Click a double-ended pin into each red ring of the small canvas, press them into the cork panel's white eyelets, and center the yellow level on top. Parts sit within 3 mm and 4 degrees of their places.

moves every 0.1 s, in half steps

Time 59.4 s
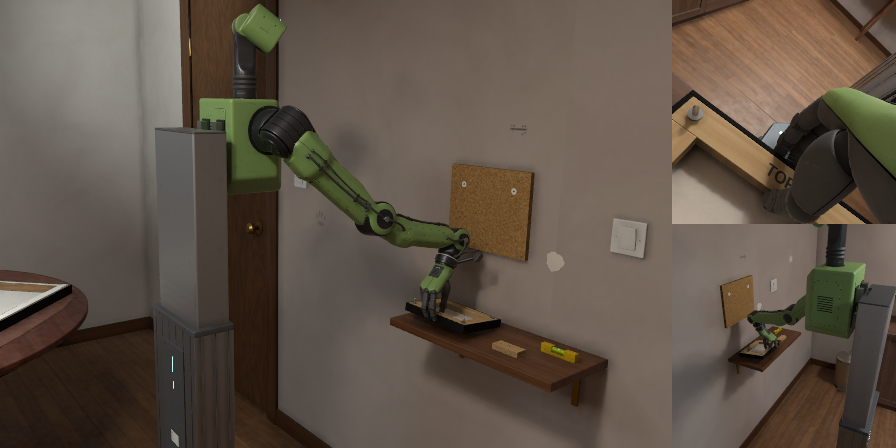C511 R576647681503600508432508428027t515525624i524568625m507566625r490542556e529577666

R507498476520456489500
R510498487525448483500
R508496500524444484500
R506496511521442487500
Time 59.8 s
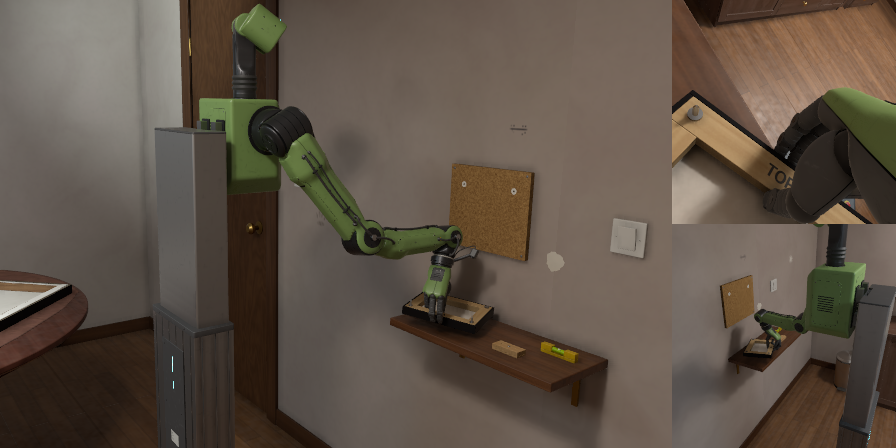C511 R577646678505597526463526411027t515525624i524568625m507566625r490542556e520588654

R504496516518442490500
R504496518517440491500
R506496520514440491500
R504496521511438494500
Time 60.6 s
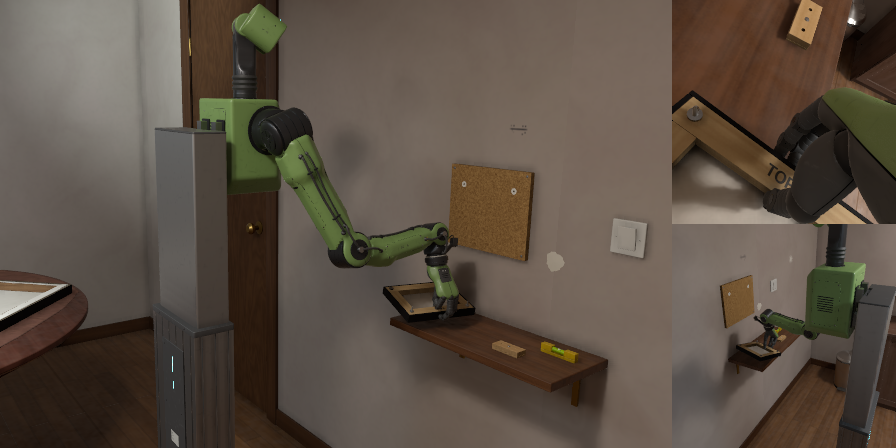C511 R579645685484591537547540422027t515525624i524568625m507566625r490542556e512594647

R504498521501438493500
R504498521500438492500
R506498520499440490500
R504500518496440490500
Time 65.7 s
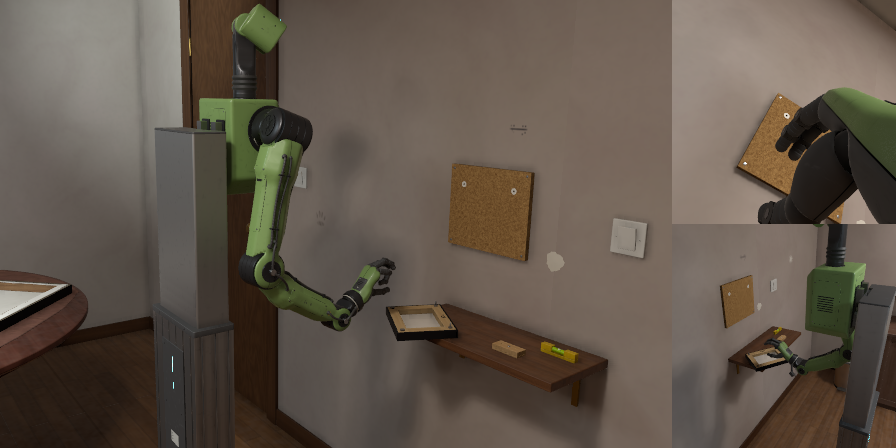C511 R540626697577512563510401507052t515514624i524580626m506580626r490540566e458602628

R422484479527516459500
R429486478522516466500
R443488481517512474500
R467492490511506486500
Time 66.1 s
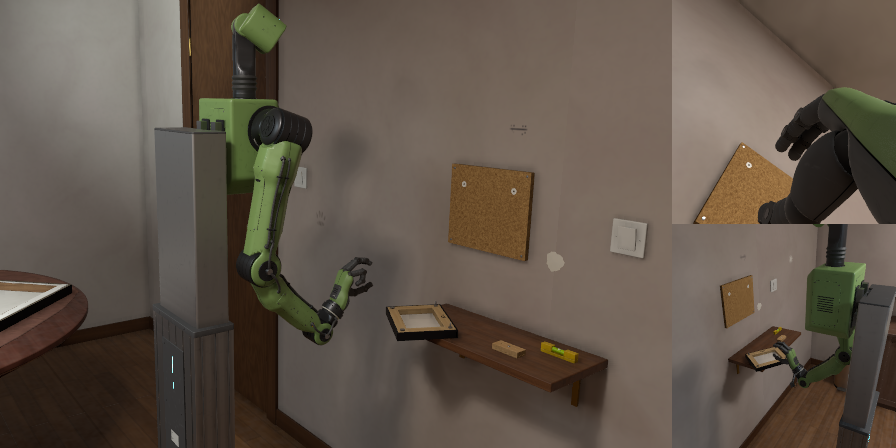C511 R525622692583482554485402491052t515514624i524580626m506580626r490540566e455602635

R490496496
R500498500501500499500
hold
R501500501 B500500499
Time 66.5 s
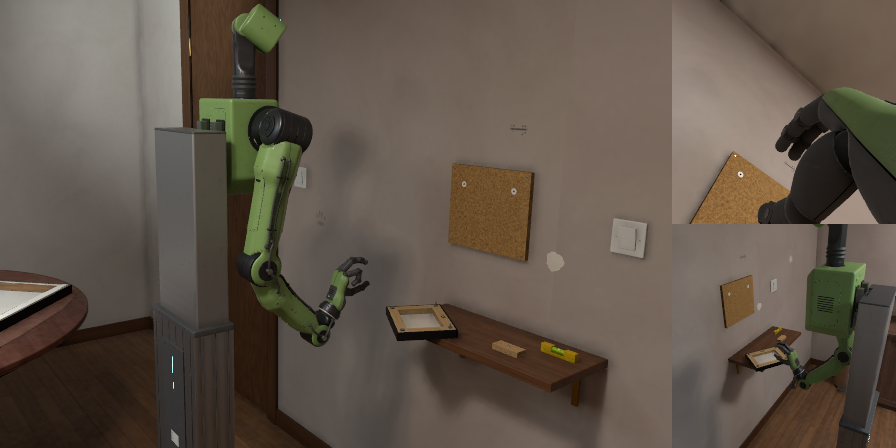C511 R523621692583479552482402489052t515514624i524580626m506580626r490540566e455602636

B500500489
B500500472
B500500454
R500500497 B500500445
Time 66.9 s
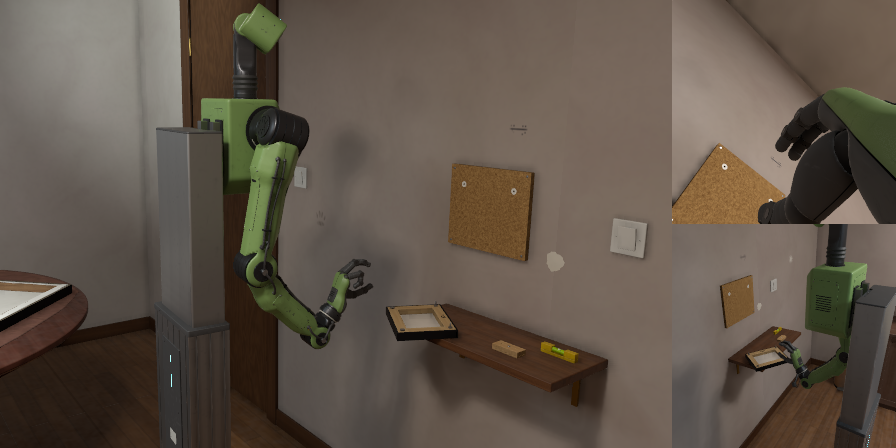C511 R526621683587479545481402491052t515514624i524580626m506580626r490540566e453602634

B500500447
B500500458
B500500477
hold
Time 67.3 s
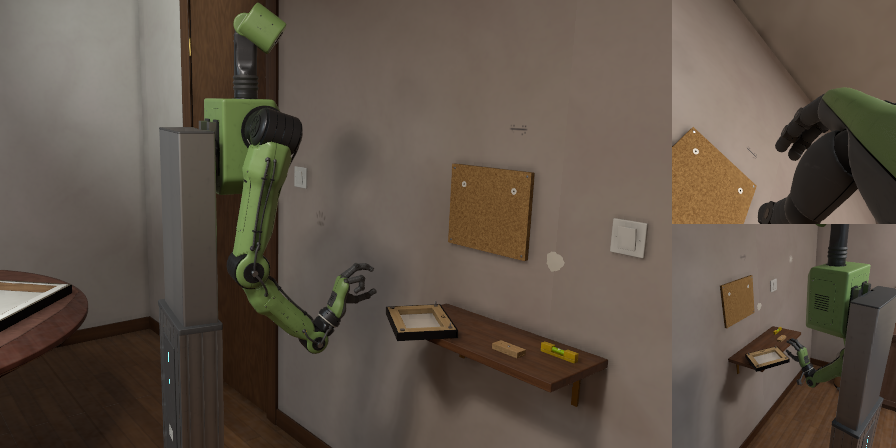C511 R527621673591479535480402493052t515514624i524580626m506580626r490540566e449602632

hold
hold
hold
hold
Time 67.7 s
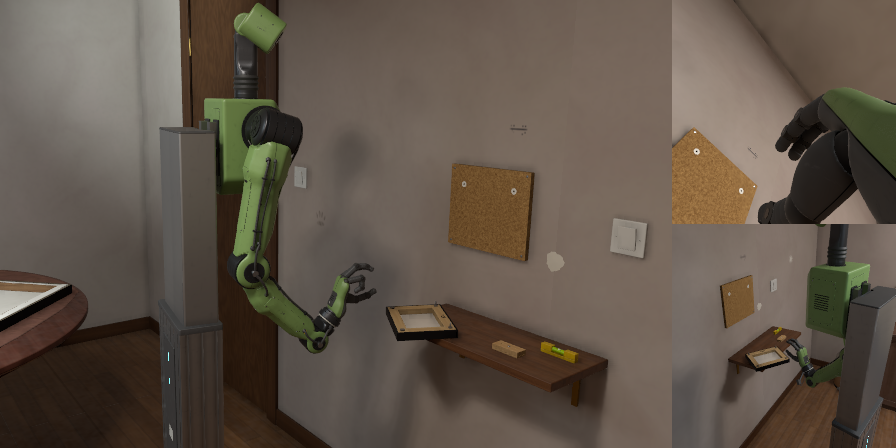C511 R527621673591479536480402493052t515514624i524580626m506580626r490540566e449602632

hold
R500504500
R500514500e500514500
R500526500e499528499
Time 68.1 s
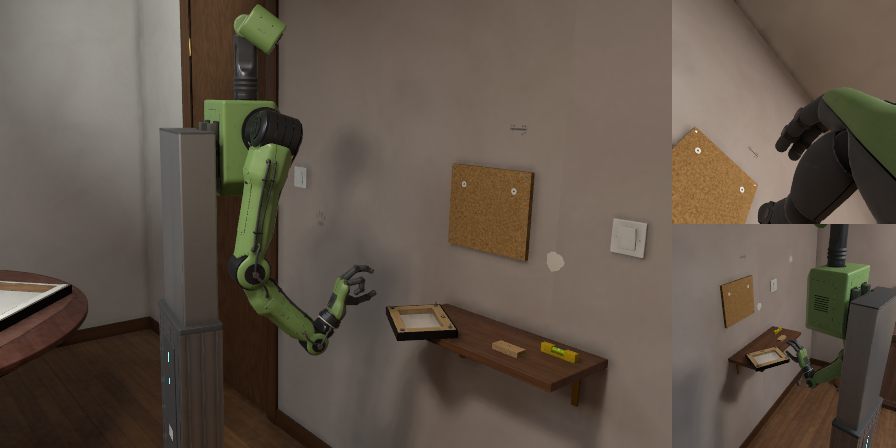C511 R527623674591479536480402493052t515514624i524580626m506580626r490540566e450603632

R500538500e500540500
R500550500e507544501
R500554500e509546503
R501550499e507546501
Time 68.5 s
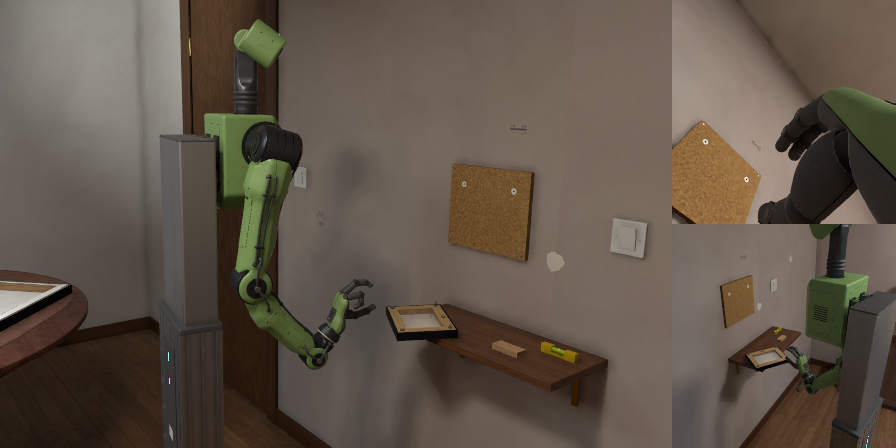C511 R527634674591479536480402493052t515514624i524580626m506580626r490540566e451612632

R501542499e501542499
R500540500e500542500
R500540500e500542500
R500542500e500542500
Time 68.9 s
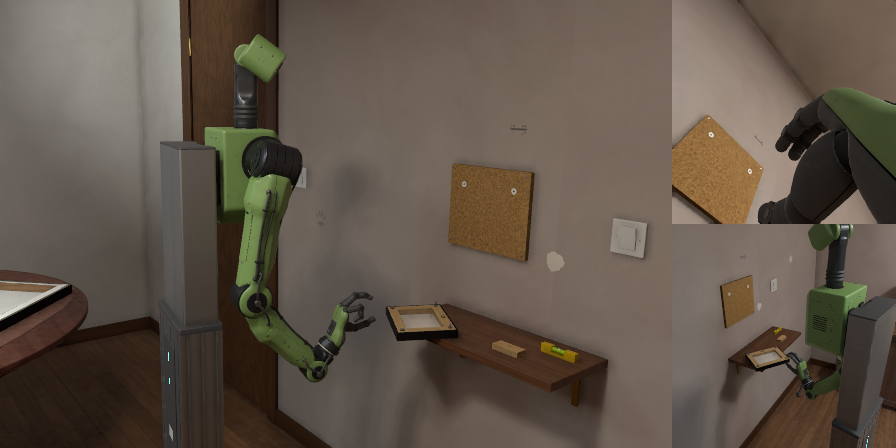C511 R527643674591479536480402493052t515514624i524580626m506580626r490540566e451621632

R500542500e500542500
R500542500e500542500
R500542500e500542500
R500542500e499542499
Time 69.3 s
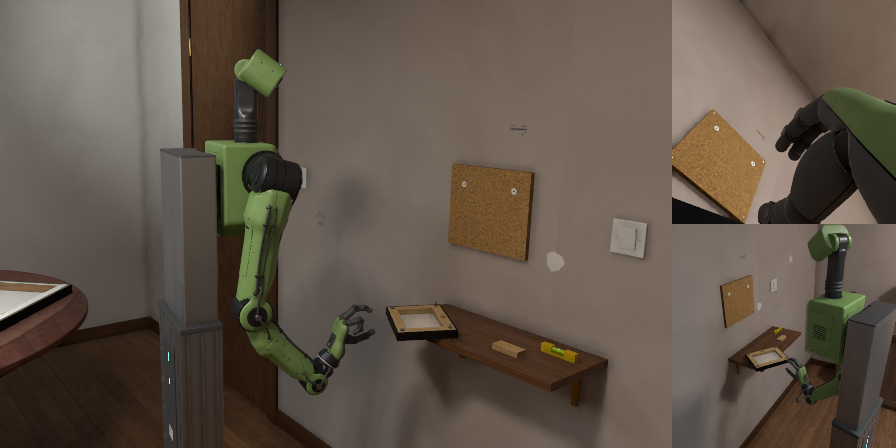C511 R527652674591479536480402493052t515514624i524580626m506580626r490540566e451631632

R500536500e494542497
R500526500e487538496
R500514500e490522496
hold
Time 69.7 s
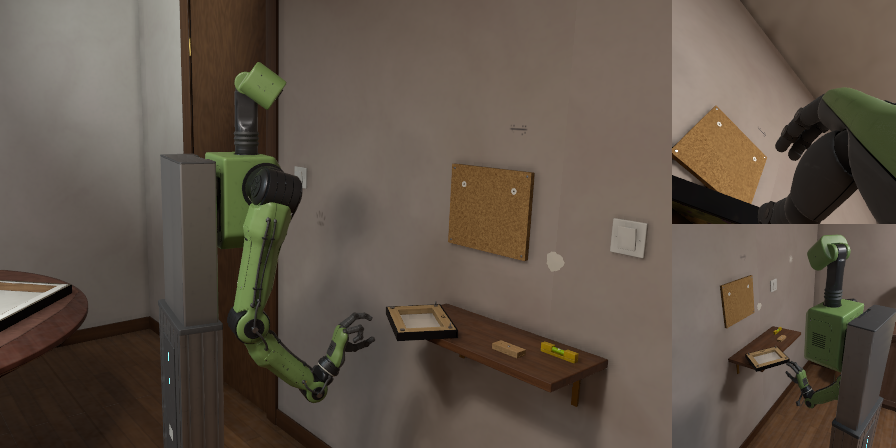C511 R527656673591479536480402493052t515514624i524580626m506580626r490540566e449638632

hold
hold
hold
R517502511
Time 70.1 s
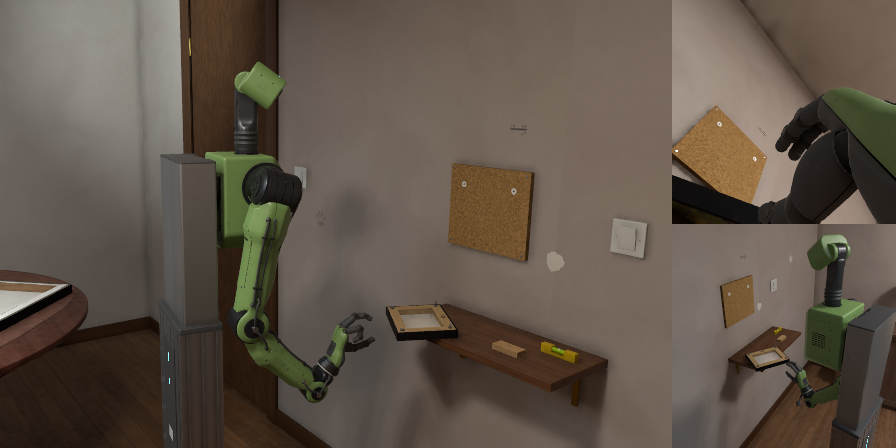C511 R527657674591479536480402493052t515514624i524580625m506580626r490540566e449638632

R536502521
R550500532
R551500534
R534498522
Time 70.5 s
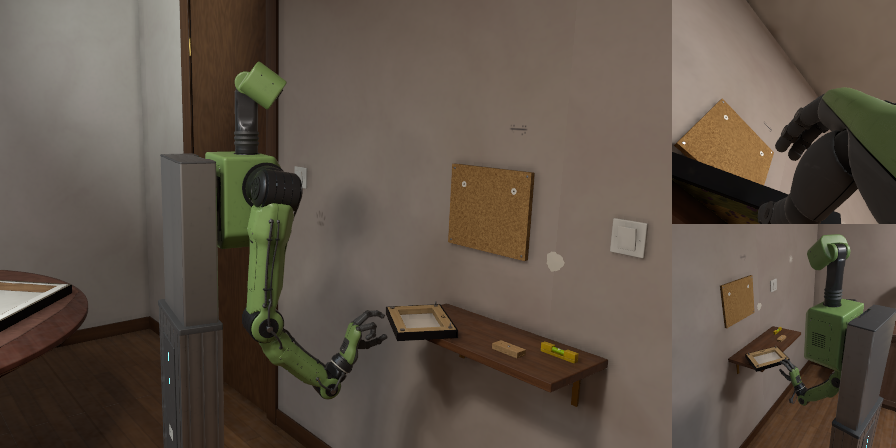C511 R537656680591479535480402493052t515514624i524580626m506580626r490540566e457639637

hold
R500500500
hold
R503502503
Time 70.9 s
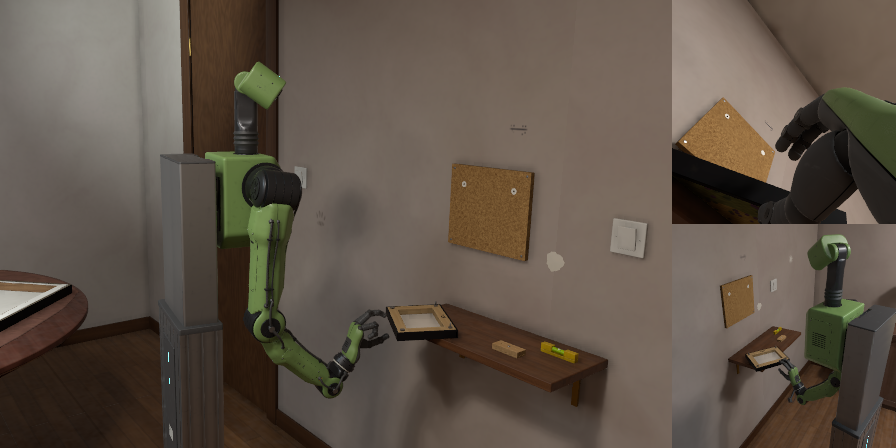C511 R538656680591479535480402493052t515514624i524580626m506580626r490540566e458639637

R516504513
R531506525
R541504532500500500500
R543504534
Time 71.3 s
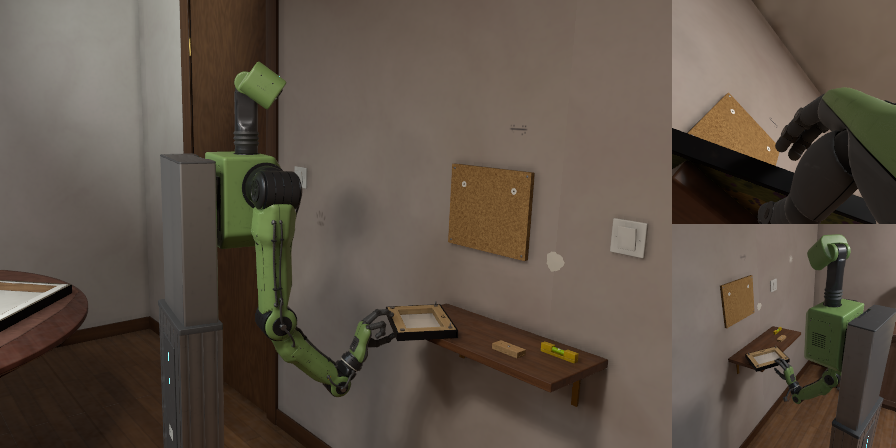C511 R544657686591479535480402492052t515514624i524580626m506580626r490540566e465639642

R534502528
R523500520
R511498508
R503498503500500500500
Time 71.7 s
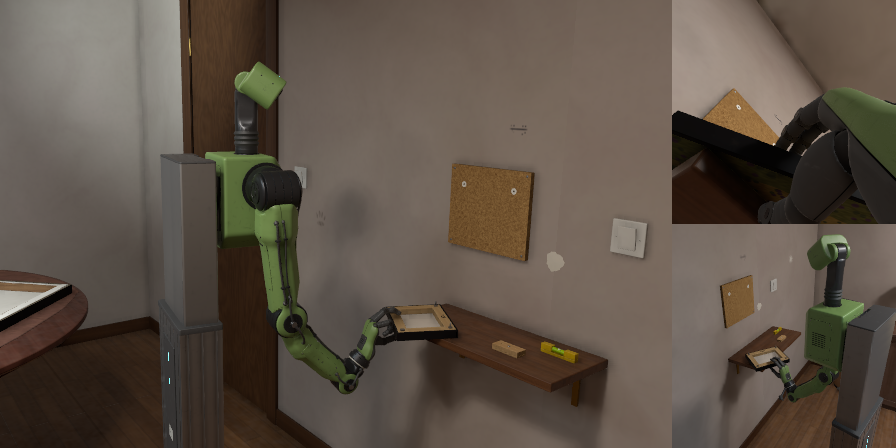C511 R549657689591479535481402492052t515514624i524580625m506580626r490540566e472639646

R500500500
Rt500506500i500496500m500495500
Ri500495500m500494500
Rt500506500i500495500m500494500
Rt500504500i500495500m500494500
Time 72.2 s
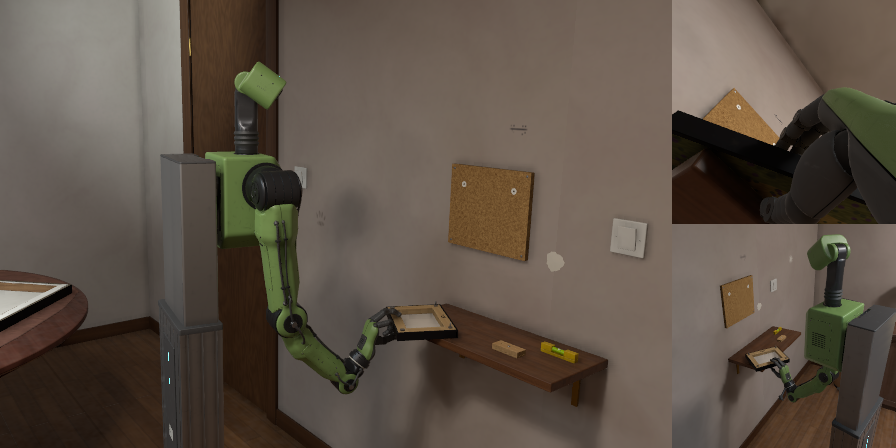C511 R549657689591479535481402492041t515519625i524576626m506575626r490540566e472639646

Rt500504500i500495500m500494500
Rt500504500i500495500m500494500
Rt500504500i500494500m500494500
Rt500505500i500494500m500494500
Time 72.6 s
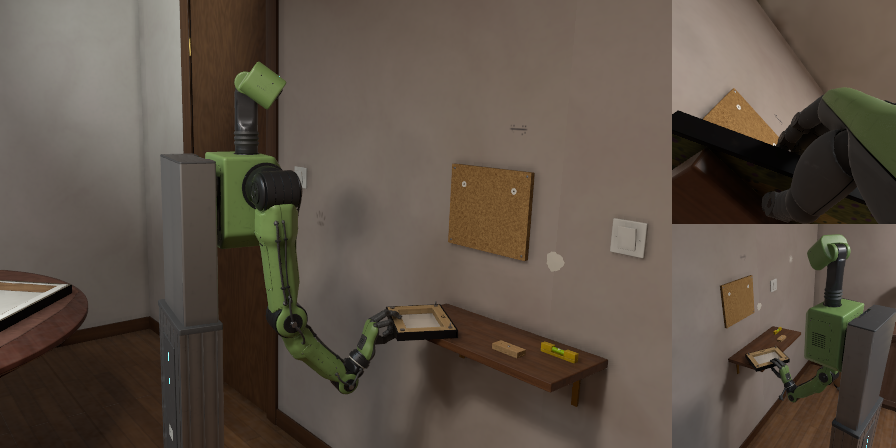C511 R549657689591479535481402492029t515524625i524569626m506567626r490540566e472639646

Rt500505500i500494500m500494500
Rt500505500i500494500m500499499
Rt500505500i500499500
Rt500505500
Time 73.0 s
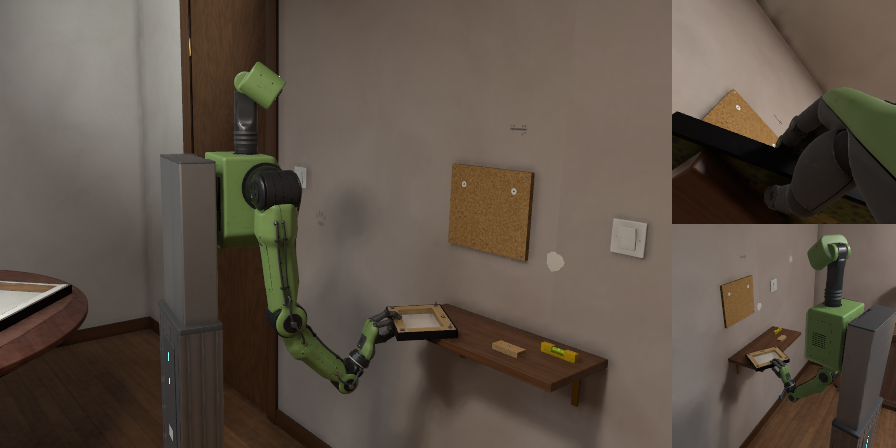C511 R549657689591479535480402492020t515530625i524565626m507565626r490540566e472639646

Rt500505500i500500499
Rt500503500
Rt501509497i499492498m500494498r500500499
Rt502519493i498487497m499489496r500500497
Rt503526489i498484495m499486494
Rr500500497
Ri498484495r500500497
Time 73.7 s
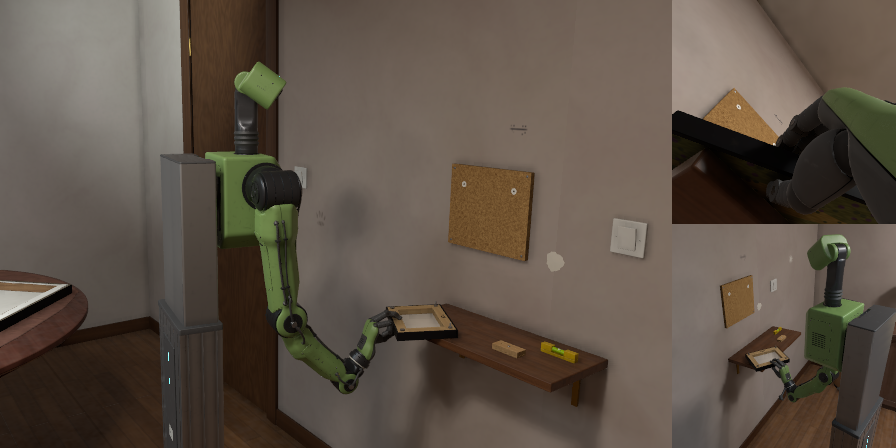C511 R549657689591479535481402492016t515534624i524564626m506565625r490540563e472639646

hold
Rr500500497
R499500499
R496492496501500496500r500501497
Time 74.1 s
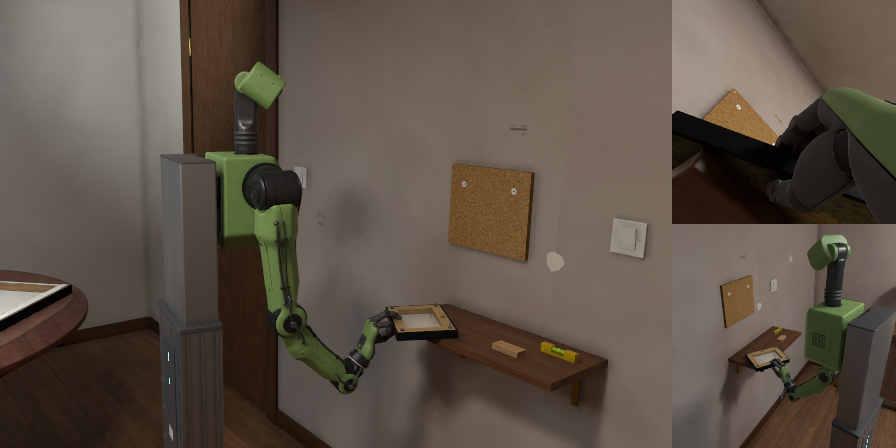C511 R549657689591479535481402492016t515534624i524564626m506564625r490540559e472639645

R489482492506500491500
R481466485510500484500
R480452480511502477500r500501498
R497426477505512472500
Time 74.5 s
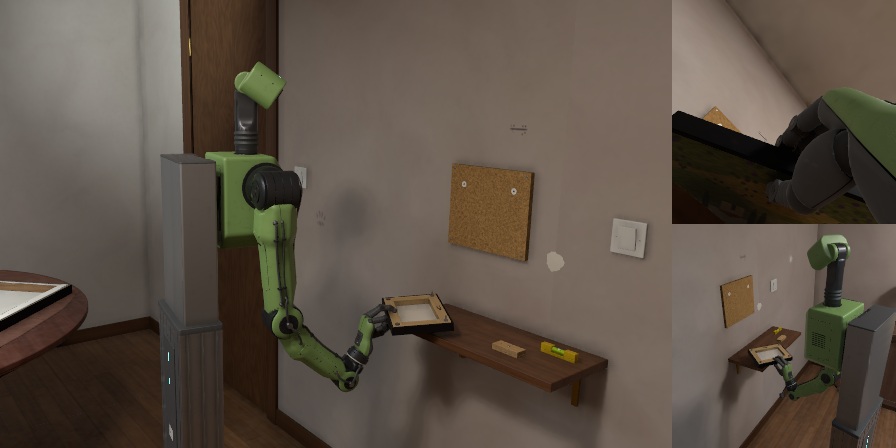C511 R545649686588466532469406487016t516533624i524564626m506564625r490542556e469639644

R518404479497522469500
R537392483488532472500
R545390485483540478500
R545388488479546479500
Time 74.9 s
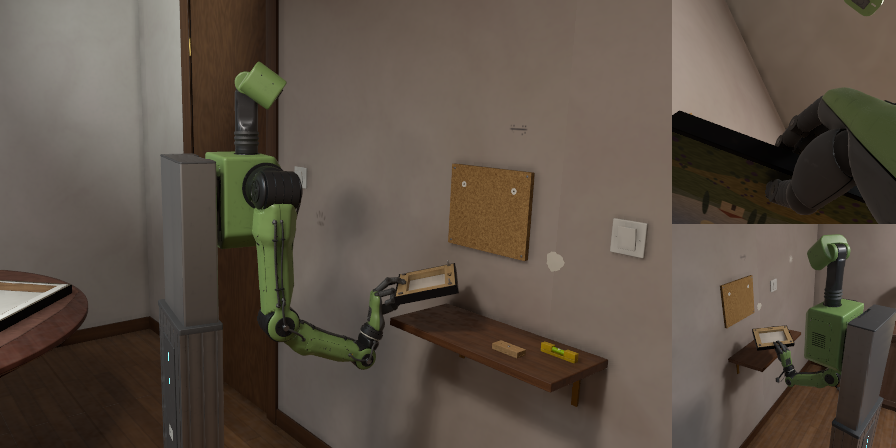C511 R553626681587453514451413506016t516534624i524564626m506564625r490542556e467639640

R542392486477552480500
R537406483474554480500
R532424481474554480500
R530442481474556480500
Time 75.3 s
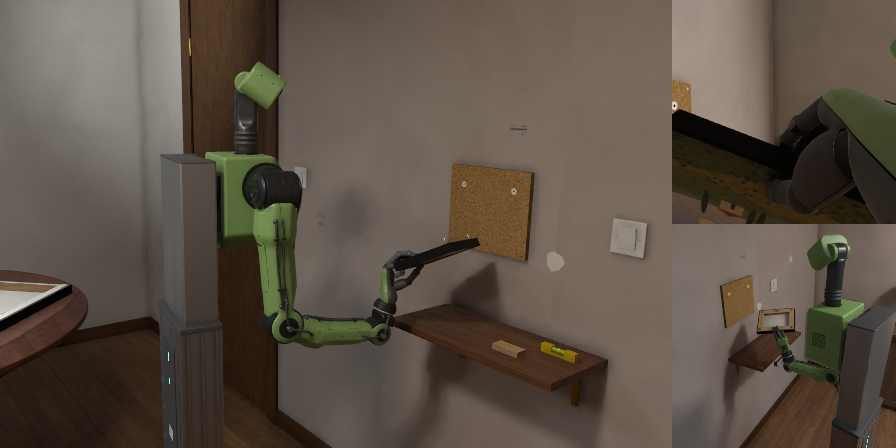C511 R560607677580441491450424541016t516534624i524564626m506564625r490542556e470640637

R528456483477556480500
R530470484476556482500
R531480486476556482500t501525490r500501500
R531484488476558485500
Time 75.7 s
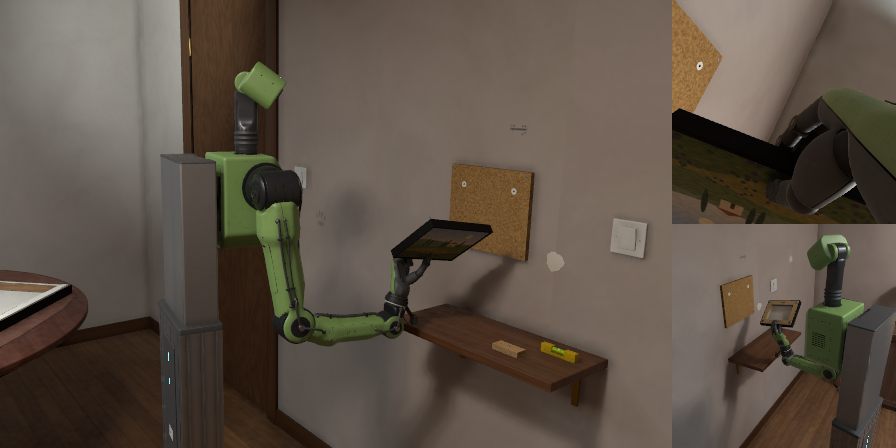C511 R566601673564428472464440572016t516534624i524564626m506564625r490543556e477639635

R531484491476558487500
R533484498474558492500
R534484505473558496500
R535484512472558500500
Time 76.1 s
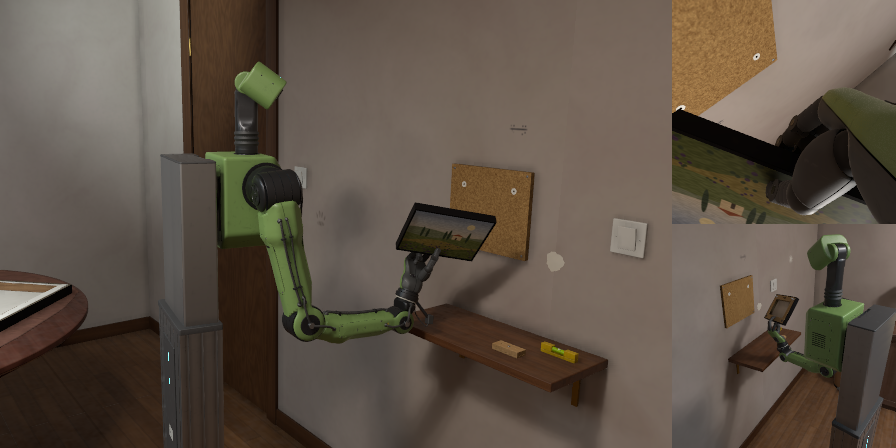C511 R572597673545419462497457590016t516534624i524564626m506564625r490543556e483638636

R536486518472556503500
R536486524469554506500
R536488529466554509500
R537490534463552512500
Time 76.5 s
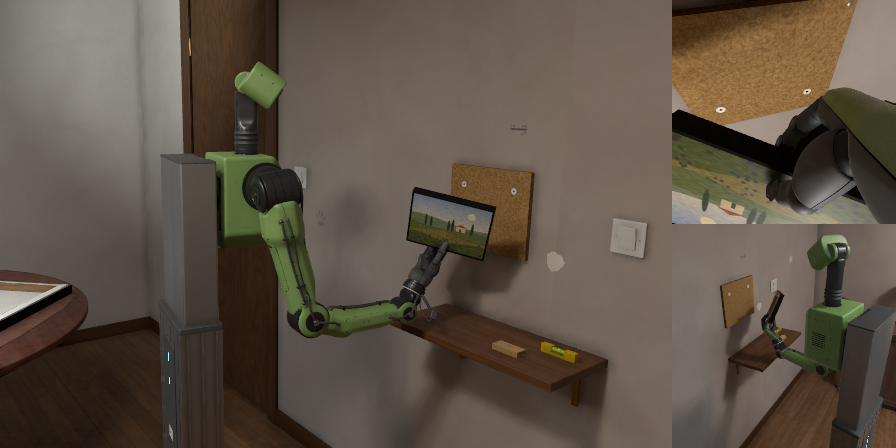C511 R580595679535413466536479591015t516534624i524564626m506564625r490543556e486637641

R537490539459548513500
R539492544458546514500
R539492549455542515500
R543492553455536515500
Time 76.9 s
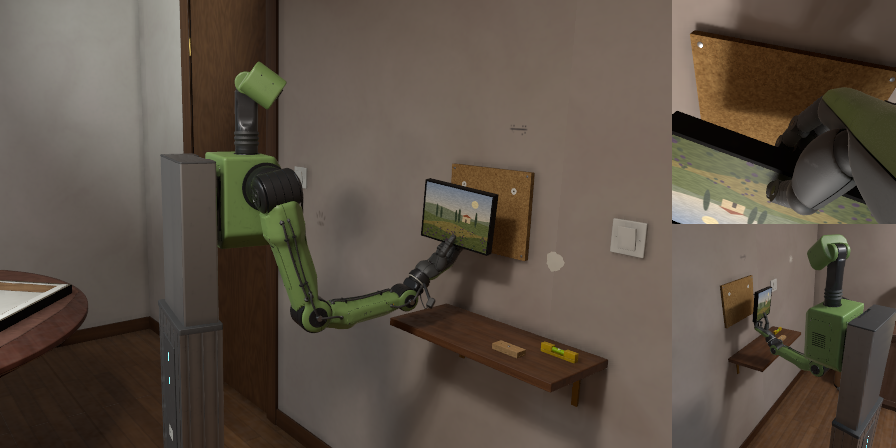C511 R588593690535408483565511576015t515534624i524564626m506564625r490543556e488636647

R546490553458528514500
R544492546470516513500
R538492535485506510500
R530492524493502507500
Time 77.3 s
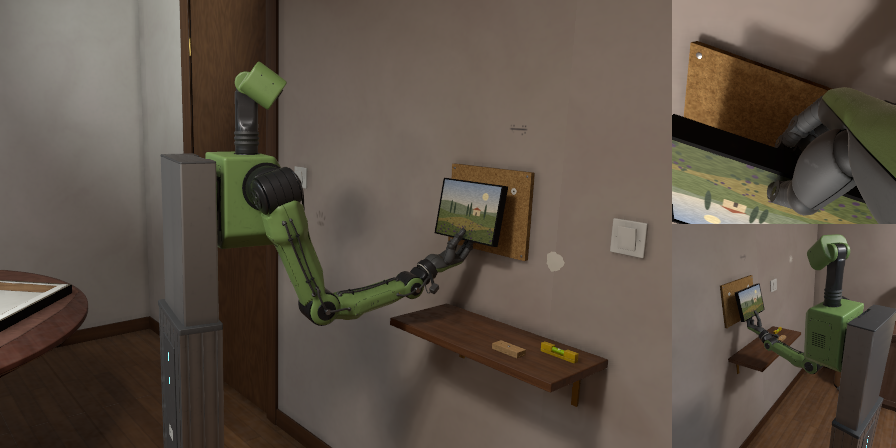C511 R597592699542409496570530565015t514533624i524563626m506564625r490543556e493633654

R521494515496500504500
R510496507
R503496503
hold
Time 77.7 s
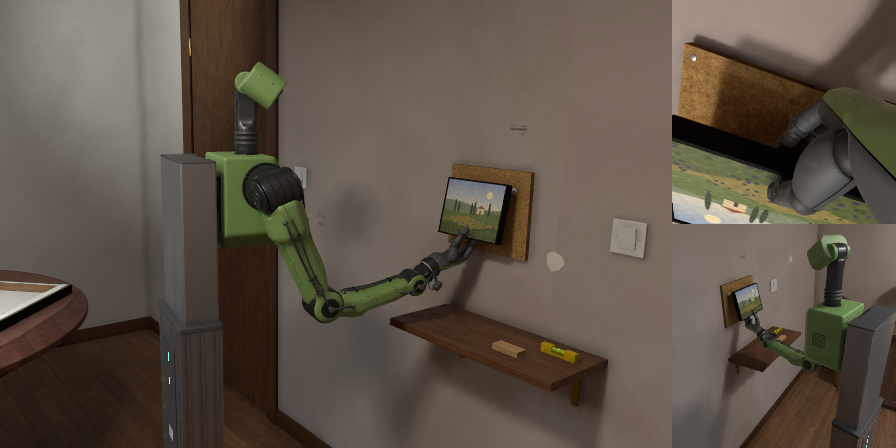C511 R600591701543410497570532564015t514533624i524563626m506564625r490543556e495632656

hold
R504498504
R509498508503498500500
R511498511
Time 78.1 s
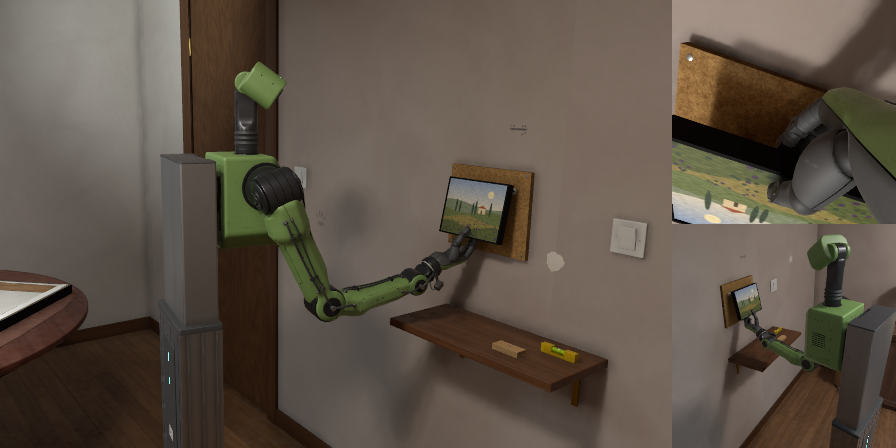C511 R601591702543410497569531565015t514533624i524563626m506564625r490543556e496631656

R511500511501498499500
R509498508
R506496506501500499500
R506498503
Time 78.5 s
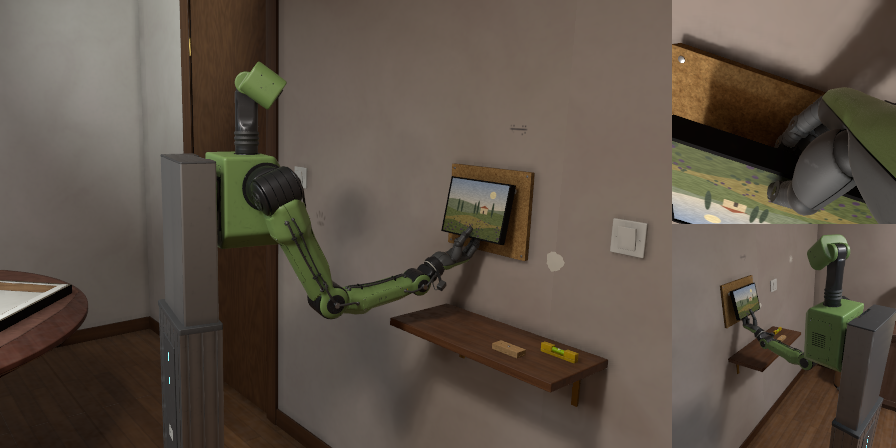C511 R603591704543410496569530566015t514533624i524563626m506564625r490543556e499630658

R506498503t504526489m499488495
R504498504
R506498506500500500500
R507500507
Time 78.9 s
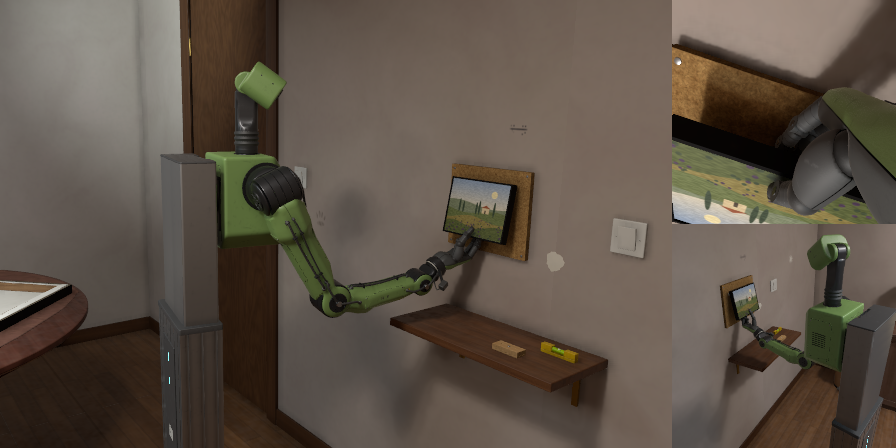C511 R604592705543410496569530566015t514533624i524563626m506564625r490543556e500629659

R509500506499500501500
R509502506
R509502506497500503500
R506500506496500507500
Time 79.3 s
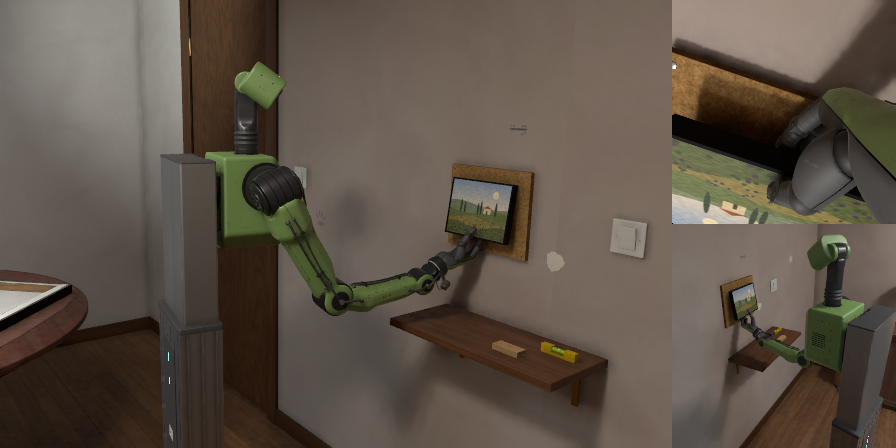C511 R606592706544410498569532565015t515533624i524563626m506564625r490543556e502628659

R504500504492500511500
R504502504490500513500
R504502504492500511500t504525490i497484494
R503502503494500509500
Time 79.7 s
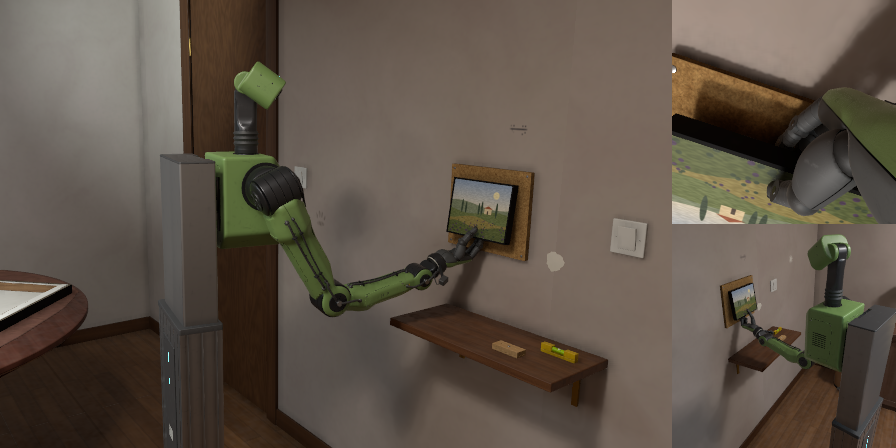C511 R607592707551414502566541563016t515534624i524564626m506565626r490543556e500629659

hold
hold
hold
R500502500497500506500t502513496i499491497m500493497
R499500499494500509500t500499500i500500501m500499500
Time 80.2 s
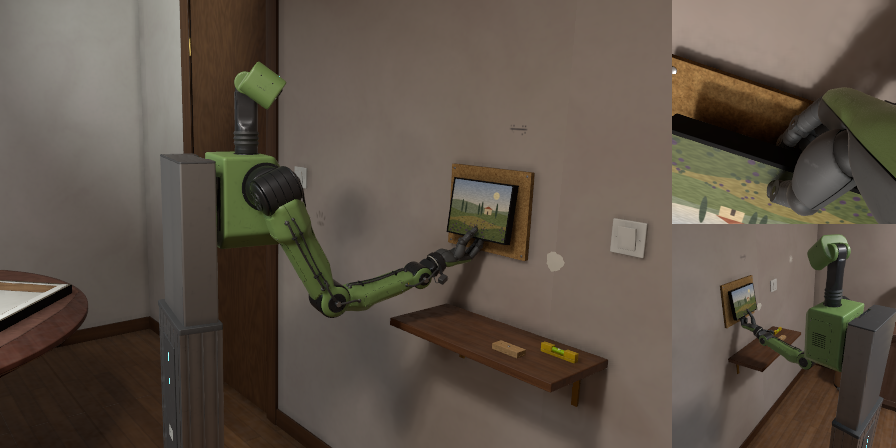C511 R606592707553415503565543562017t515534624i524565626m506566626r490543556e500629659

R497498497490500513500t500498500i500501500m500501500
R497498497487500518500t500499500
R497498497486500520500t500499500i500501499m500501499
R499502499483500520500t500501500i500500499
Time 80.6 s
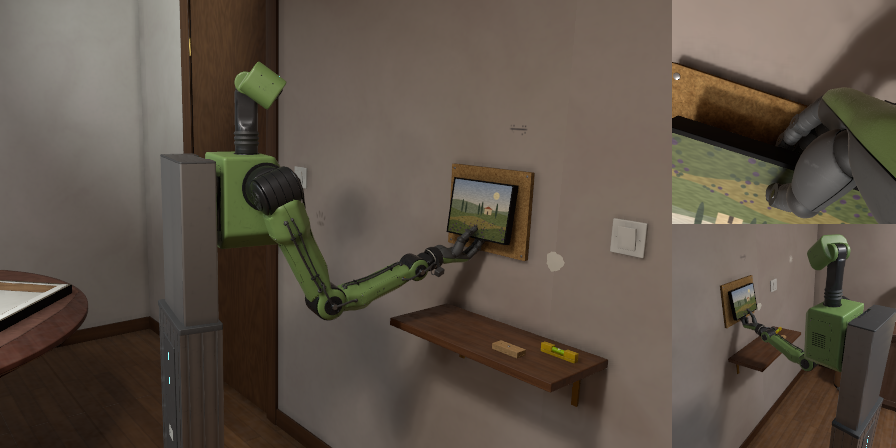C511 R606592707563423511559556558022t515531624i524568626m506568626r490543556e497631658

R501504499482500521500t500491500i499507499m500508499r500499503
R503506500479500521500t500492500i499503499m500505499r500499505
R504506501482500519500t500488500i499507499m500507500r500498506
R504504501486500514500t500494500m500502500r500498506
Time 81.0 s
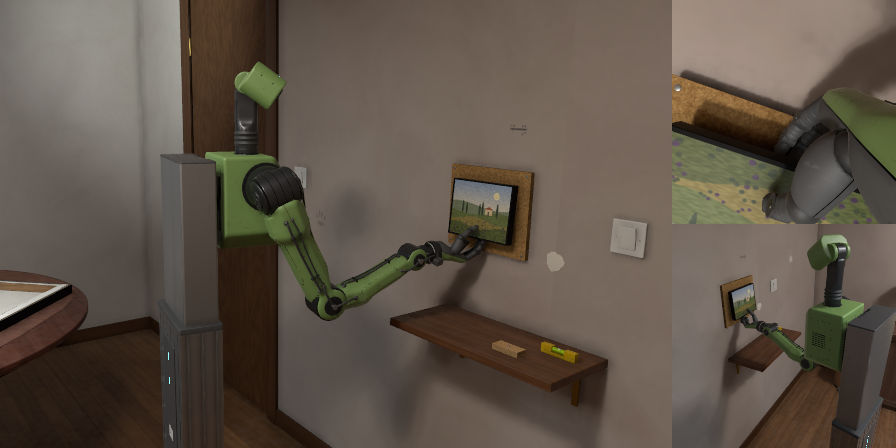C511 R607594707573435521550572549039t515520624i523576625m506574625r490541562e497631657

R501506501492500509500r500499505
R501510501496500504500i500499500
R500514500499500504500i501498500
R499518499i501497500
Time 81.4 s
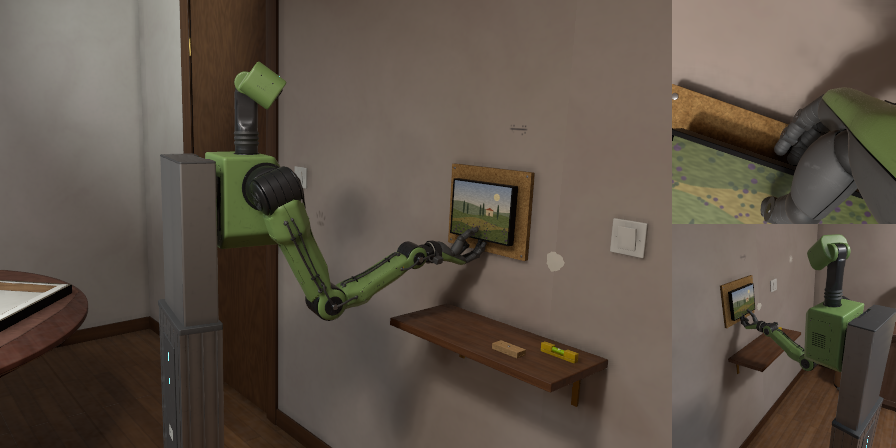C511 R608597707576439523547575547041t515519624i524576625m506575625r490541566e497631657

R490516493501500499500
R481512485
R467510473501502496500
R457506464504502493500
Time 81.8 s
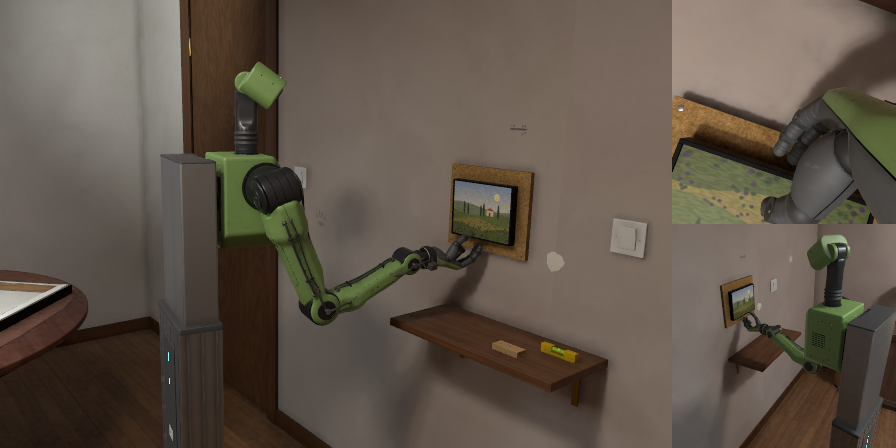C511 R602599703574437522549574547041t515519624i524574625m506575625r490541566e493633654

R452496455518502496500
R454484452534498500500
R471478461550496507500
R491474472558492512500t500504500i500497500m500496500
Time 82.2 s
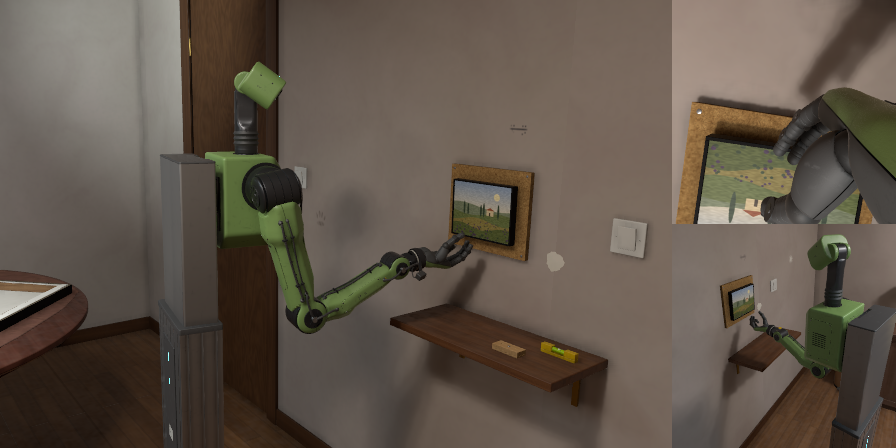C511 R595596693576435505546559567040t515519624i524574625m506575625r490541566e485637648

R503474483562488516500i500496500m500495500
R506476489562486519500t500504500i500496500m500495500
R506474491560486519500t500503500i500496500m500495500
R507474493560484519500t500503500i500496500m500495500
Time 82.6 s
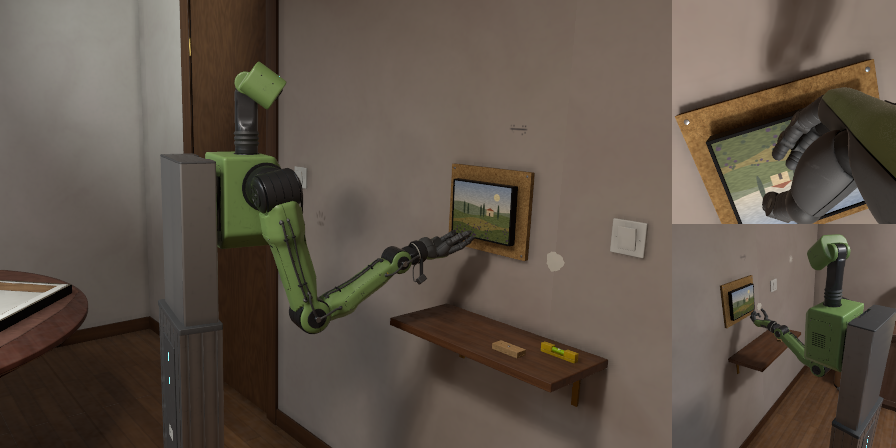C511 R596591690584448486532528590029t515524624i524568625m506568625r490541566e487636646

R507476496560484519500t500503500i500496500m500495500
R506476497560482519500t500504500i500496500m500495500
R506476500560482519500t500504500i500496500m500495500
R504476501558480518500t500504500i500496500m500495500
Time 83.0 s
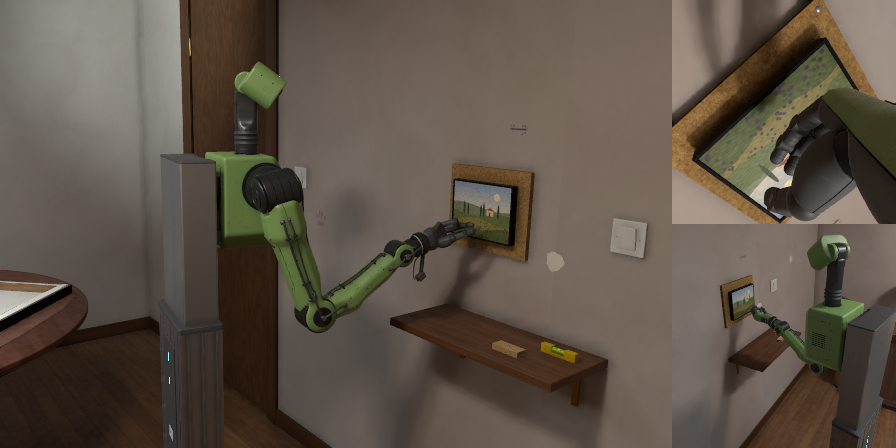C511 R598587689593469480518490598019t515528624i524563625m506561625r490541566e491635646

R504474504558478518500t500504500i500496500m500495500
R503472506558478518500t500504500i500496500m500495500
R501470507558476518500t500504500i500496500m500495500
R501470507558476518500t500504500i500496500m500495500
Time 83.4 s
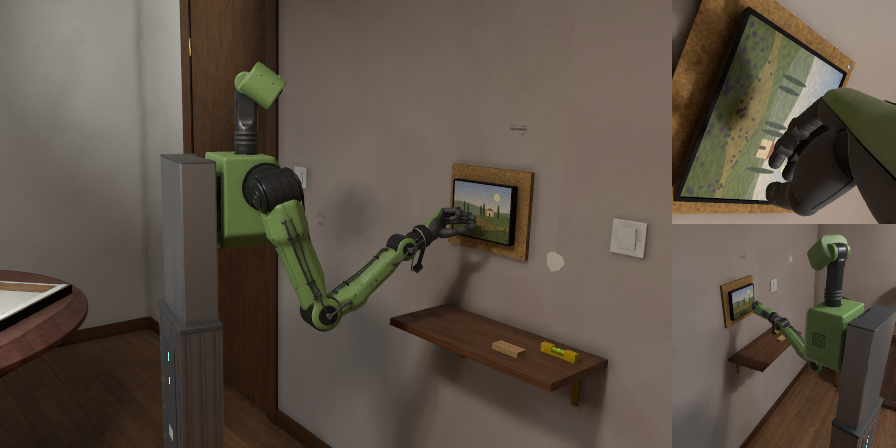C511 R599582691599489487506451587009t515533624i524558625m506555625r490541566e494634645

R500468508558474518500t500504500i500496500m500495500
R500468508557472519500t500504500i500495500
R499466510557472519500t500504500i500495500m500498500
R497464511555472518500t500504500i500495500
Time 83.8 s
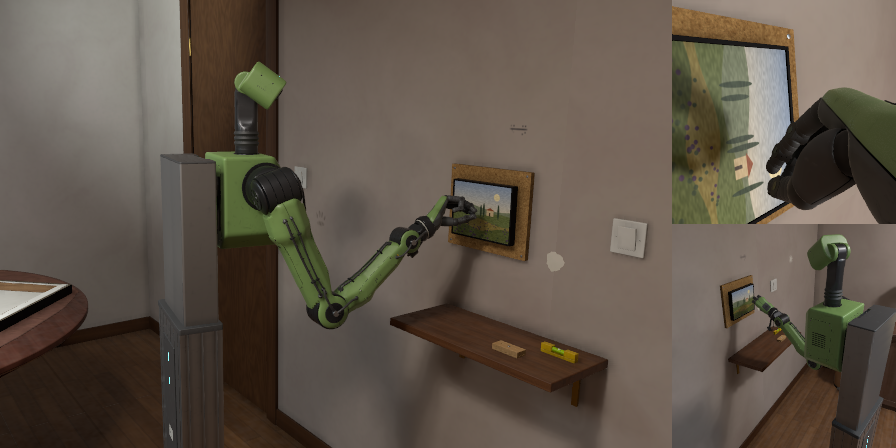C511 R599575694600505506501420560000t515538624i524553625m506551625r490541566e498633645

R497464511555470518500t500504500
R497462511555470518500t500504500
R497460511554468517500t500502499i499498499m500498499
R499462513551468517500t501510496i498494498m500494497r500500499
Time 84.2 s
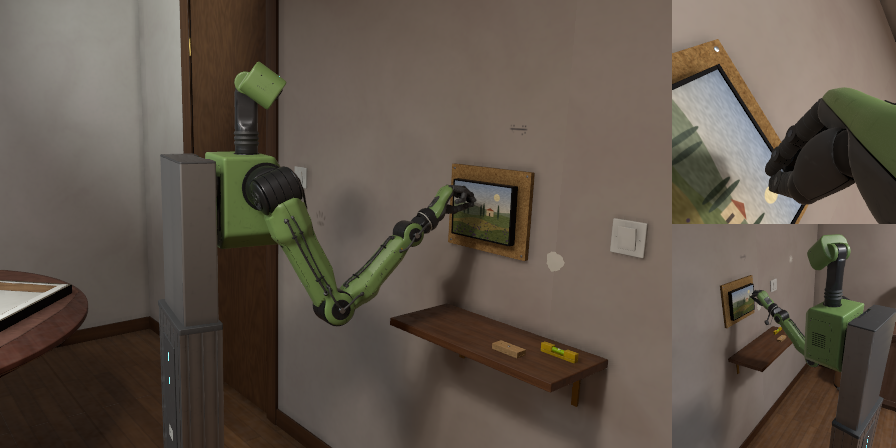C511 R598567697594510531502403524000t515541624i524550625m506550625r490541566e503631646

R506466517544472515500t502519492i497490496m499490495r500500497
R513474518535478512500t501512496i498494498m499495497
R520484522521488507500t500502500i499499500m500499500r500500497
R523496522509496503500m501500500r500500497
